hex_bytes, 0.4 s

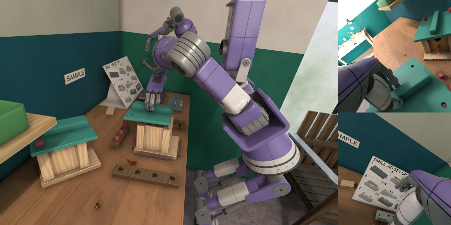R -65 151 1082, 0 100 0, -92 0 38, 96, tips 15 -12 123, 21 106 124, 4 106 125, -13 107 122. L -42 321 676, 0 100 -1, 13 1 99, 16, tips 16 -30 124, 24 -62 125, 5 -61 125, -10 -43 56. Base. Camera 516, 5 45 89, 99 -11 0

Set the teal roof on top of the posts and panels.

8008008008008008000008008008008008008008008008008008008006327D08B3816807801FAB800800800800800800800800800800800800800800800
